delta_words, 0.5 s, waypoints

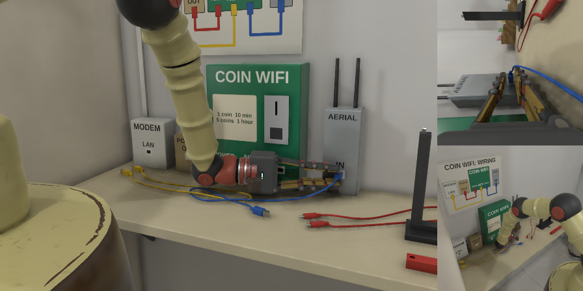R 241 297 830, 99 4 -15, -4 100 -2, 22. Camera 350, -1 25 97, 100 3 0

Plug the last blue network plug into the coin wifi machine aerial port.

R left 37 up 12 away 2 tipaway 4 cw 1 tipleft 2
